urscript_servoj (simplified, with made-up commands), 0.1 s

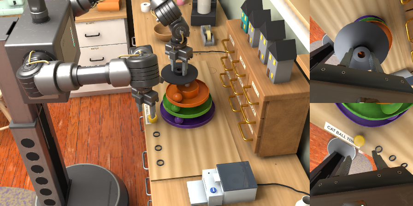R joints 100 12 -111 117 -69 0 143, 441 -93 947, 0 0 -100, 77 -64 0, 62. L joints 115 -3 -118 75 -68 31 -142, 589 25 1074, 0 0 -100, 77 -64 0, 47. Torso joints 782. Base. Camera 529 -1305 2020, -3 76 -65, 100 -1 -5
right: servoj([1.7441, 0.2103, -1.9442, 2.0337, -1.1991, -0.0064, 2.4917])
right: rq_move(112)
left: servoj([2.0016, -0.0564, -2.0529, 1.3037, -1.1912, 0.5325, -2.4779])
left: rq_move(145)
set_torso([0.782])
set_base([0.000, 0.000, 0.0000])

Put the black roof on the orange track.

right: servoj([1.7435, 0.2087, -1.9442, 2.0317, -1.1992, -0.0064, 2.4915])
left: servoj([1.9821, -0.1365, -2.1056, 1.1470, -1.1852, 0.5924, -2.5457])
left: rq_move(160)
set_base([0.000, 0.000, -0.0001])
